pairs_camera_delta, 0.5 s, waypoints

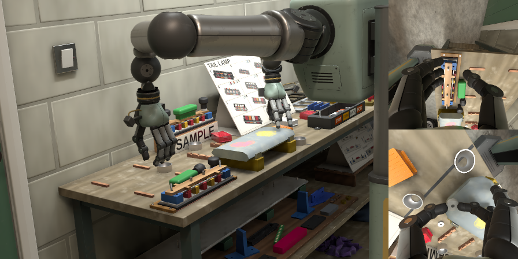R 301 -26 2072, 9 99 10, 22 8 -97, 16, tips 0 -19 129, 23 78 145, 0 15 131, -23 78 145. L -107 70 1494, 7 96 26, -79 -11 61, 38, tips 0 29 145, 23 -27 147, 0 -27 147, -23 -26 146. Base. Camera 585, -6 -97 -25

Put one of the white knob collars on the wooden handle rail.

R: position x=-103 y=+35 z=-167 rotation rx=-1.3 ry=-16.2 rz=-4.0 grip=-15 thumb thumb_x=+0 thumb_y=+3 thumb_z=-2 index index_x=+0 index_y=-1 index_z=+0 middle middle_x=+0 middle_y=-6 middle_z=-3 ring ring_x=+0 ring_y=+1 ring_z=+0 | L: position x=+0 y=+0 z=+0 grip=-1 thumb thumb_x=+0 thumb_y=+0 thumb_z=+0 index index_x=+0 index_y=-1 index_z=+0 middle middle_x=+0 middle_y=+0 middle_z=+0 ring ring_x=+0 ring_y=+0 ring_z=+0 | base forward=+0 left=+0 turn_left=+0.0
